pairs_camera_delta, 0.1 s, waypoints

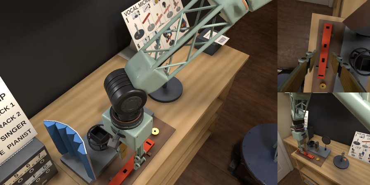R -28 220 877, 1 66 75, -79 -46 41, 49. Base. Camera 1711, 0 -66 -75

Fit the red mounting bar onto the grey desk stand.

position x=-1 y=+9 z=+8 rotation rx=-0.6 ry=-0.8 rz=+1.2 | base forward=+0 left=+0 turn_left=+0.0
